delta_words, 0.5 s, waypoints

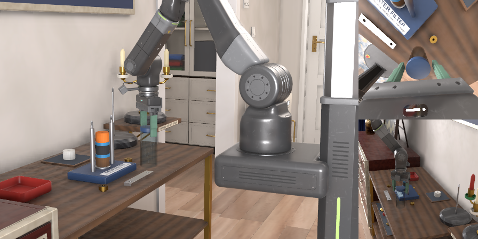R -102 357 1753, 0 100 -1, -44 1 90, 74. Base. Camera 476, 0 18 98, 100 0 0

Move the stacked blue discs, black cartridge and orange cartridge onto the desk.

R left 34 up 75 near 27 tipaway 0 close 14 B500500500
